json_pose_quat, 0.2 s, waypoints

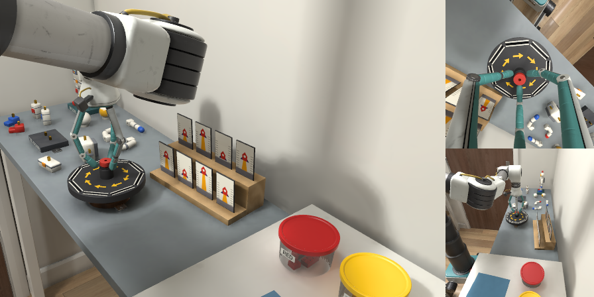R 492 148 95, 0 0 -100, -6 100 0, 33, tips 0 -23 200, 20 12 199, -20 11 200. Base. Camera 28 -644 583, 65 61 -45, 69 -72 4
{"arm": {"position": [0.492, 0.148, 0.095], "rotation": [0.001, -0.029, 1.000, 0.000], "gripper": 0.033, "thumb": [0.000, -0.023, 0.200], "index": [0.020, 0.012, 0.199], "middle": [-0.020, 0.011, 0.200]}, "base": [0.000, 0.000, 0.000]}

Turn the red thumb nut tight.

{"arm": {"position": [0.492, 0.148, 0.094], "rotation": [0.000, -0.389, 0.921, 0.001], "gripper": 0.034, "index": [0.019, 0.011, 0.199]}}
